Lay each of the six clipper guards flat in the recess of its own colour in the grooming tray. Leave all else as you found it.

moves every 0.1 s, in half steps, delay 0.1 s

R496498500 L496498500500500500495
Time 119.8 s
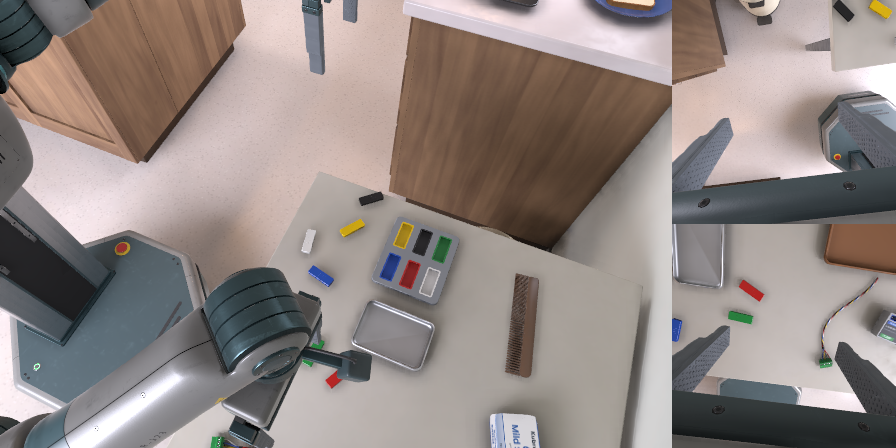C560 R485663285500600500460500408128e411629256 L500645424500600500460500408128e452614484

R494498496 L498500494500502500500
R491498489e498492494 L501506486500506500486
R485496479e487486479 L508518469500516500500e511492483
R478496464e478480464 L516532449500526500480e516480473
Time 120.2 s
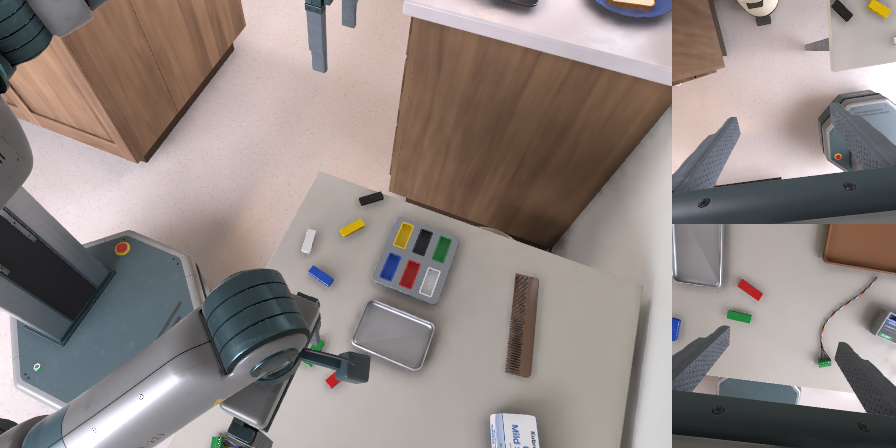C560 R484663284500600500460500408128e411629256 L500646423500600500458500409110e452614483

R469494452e467472450 L523548429500536500500e525484460
R460494439e456466439 L528562412500544498481e536498444
R456494435e450460436 L531572402500550498500e545514431
R455492431e446454436 L533578398500552498488e548522423
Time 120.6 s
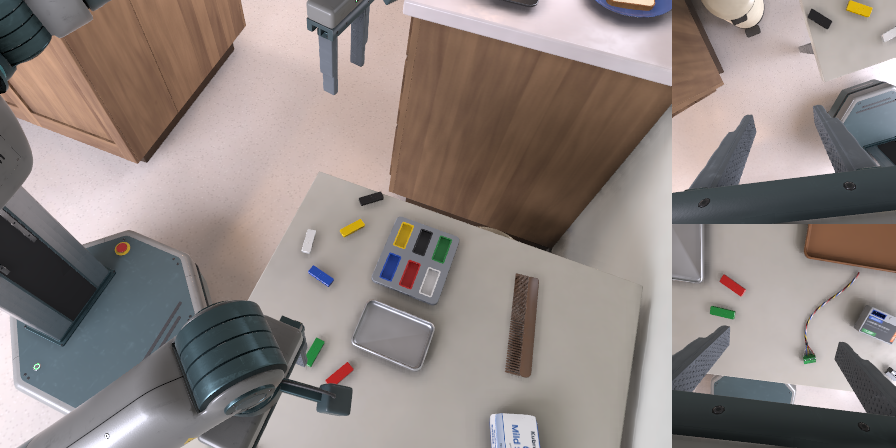C560 R480662276500600500460500408128e406625248 L505655411500600500440500420071e456612478

R455492431e446452442 L533582398500552498500
R455492431e446452446 L533586398498552500500
R455492431e443452450 L533592402498552500500
R455492431e445462454 L533594404498550498500
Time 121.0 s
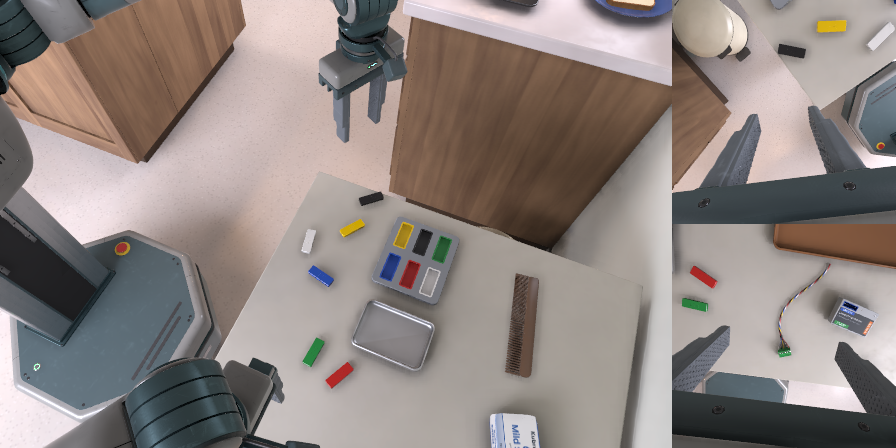C560 R473662264500600500460500408128e396617237 L511669394499600500418500442059e463616465

R456494435e453480461 L528596416498542498500
R460494441e462498467 L521592431498534498500
R469494454 L515576453500524498500
R478494468 L508558472500514498500
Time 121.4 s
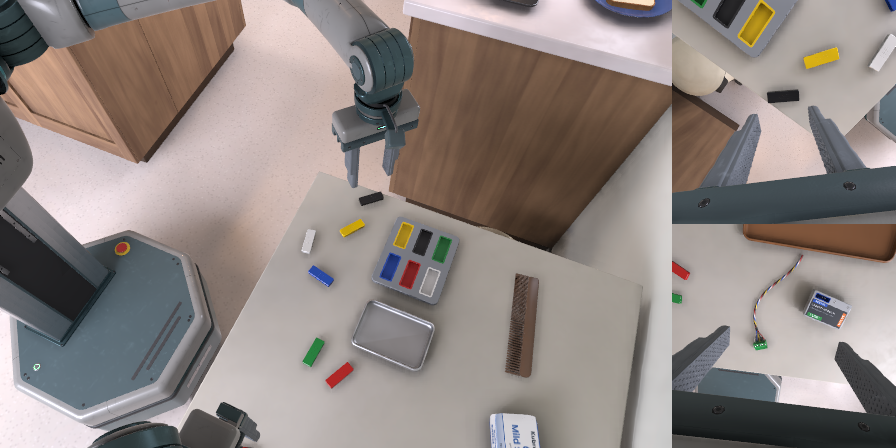C560 R466661253500600500460500408128e387612229 L516685380499600500407499464059e469623452

R485496483 L503534488
L500516498498502498500
L498504500
R498498500
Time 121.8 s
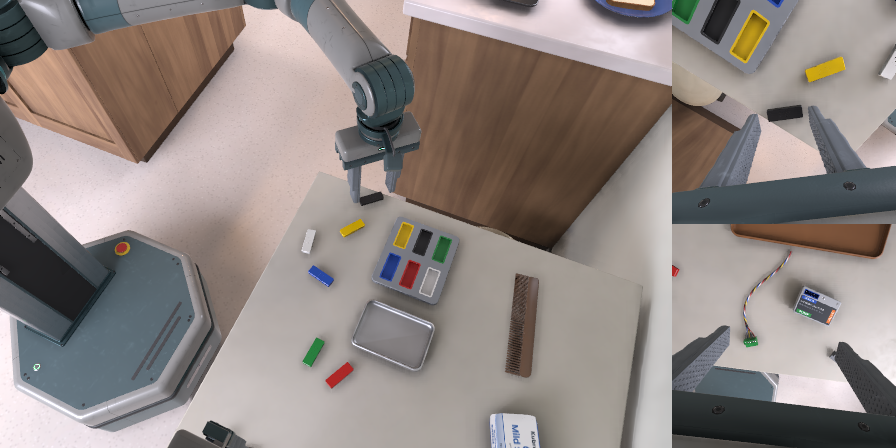C560 R464660250500600500460500408128e384612226 L517691378500600500405500468059e470626449

hold
hold
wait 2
R496496502 L496496502
hold
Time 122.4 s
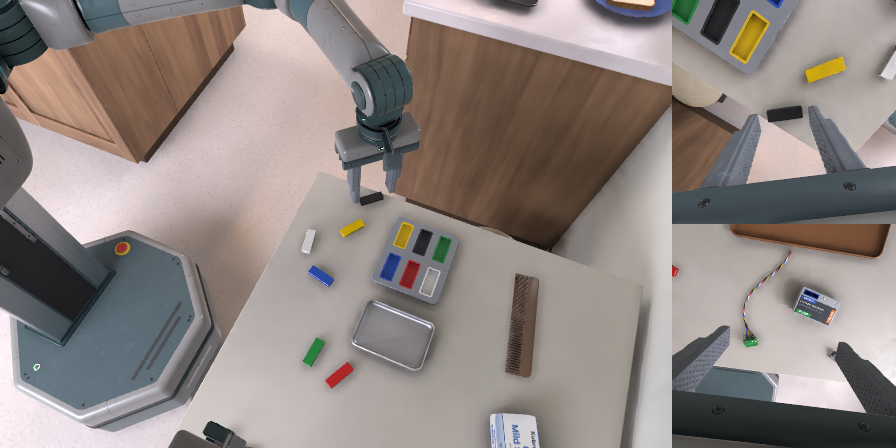C560 R464660250500600500460500408128e384612226 L517691377500600500405500468059e470626449

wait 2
R496498500
L498506500
L496514498
L496520498
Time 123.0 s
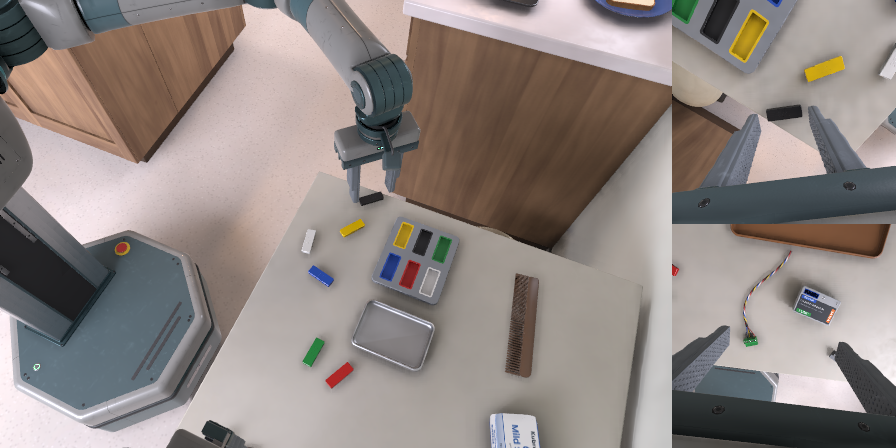C560 R464660250500600500460500408128e384612226 L516691378500600500405500468059e470626450

L498520498
L498516500
L498510500
hold
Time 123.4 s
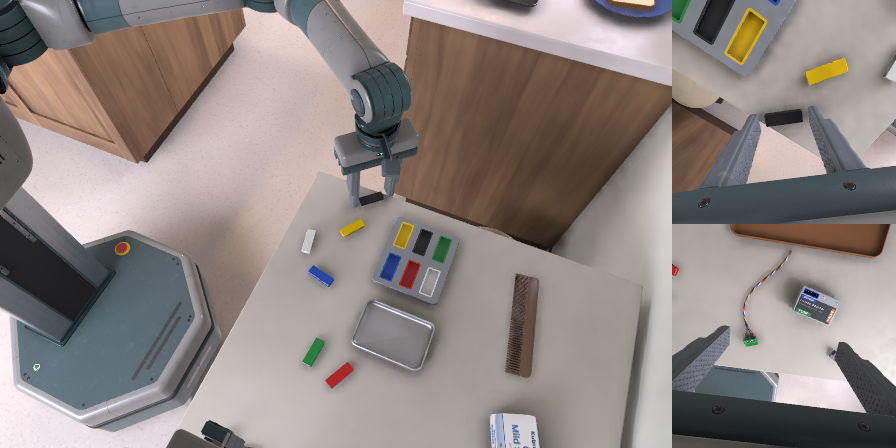C560 R464660250500600500460500408128e384612226 L516695377500600500405500468059e470628449

hold
L498500502500500500481
hold
hold
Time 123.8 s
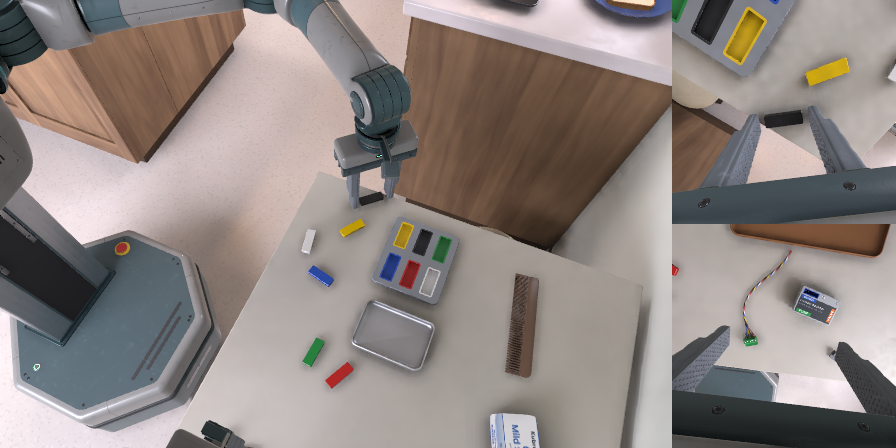C560 R464660250500600500460500408128e384612226 L516696377500600500405500468051e470629449

L498498500
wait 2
L498486500500500500490
L502472496500496500500
L515458481500482500500
